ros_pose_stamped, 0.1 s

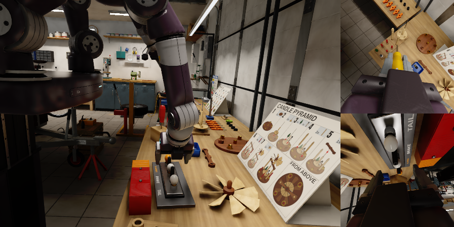R 410 -7 93, -8 59 -81, -99 -14 -1, 84. L 373 454 380, 47 40 -78, 65 -76 0, 27. Base. Camera 388 -634 386, 1 98 -22, 100 0 5
right_pose: {position: {x: 0.4105, y: -0.0069, z: 0.0928}, orientation: {x: -0.718, y: 0.623, z: 0.232, w: 0.207}}
right_gripper: {position: 0.0843}
left_pose: {position: {x: 0.3734, y: 0.4539, z: 0.3796}, orientation: {x: -0.886, y: -0.328, z: -0.309, w: 0.113}}
left_gripper: {position: 0.0268}
base: {forward: 0.0000, left: 0.0000, turn_left: 0.000}

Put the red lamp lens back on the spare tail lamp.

right_pose: {position: {x: 0.3844, y: -0.0247, z: 0.1185}, orientation: {x: -0.718, y: 0.623, z: 0.234, w: 0.206}}
left_pose: {position: {x: 0.3727, y: 0.4540, z: 0.3819}, orientation: {x: -0.885, y: -0.328, z: -0.311, w: 0.114}}
left_gripper: {position: 0.0000}
